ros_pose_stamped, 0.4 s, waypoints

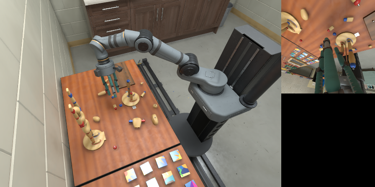R 597 -202 148, -4 40 -92, -1 -92 -40, 49. Base. Camera 668 411 920, -23 -56 -79, -93 37 0
pose: {position: {x: 0.5975, y: -0.2022, z: 0.1476}, orientation: {x: -0.979, y: 0.001, z: 0.021, w: 0.203}}
gripper: {position: 0.0489}
base: {forward: 0.0000, left: 0.0000, turn_left: 0.000}

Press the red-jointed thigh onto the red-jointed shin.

pose: {position: {x: 0.6499, y: -0.3414, z: 0.0635}, orientation: {x: -0.998, y: -0.031, z: -0.048, w: 0.005}}
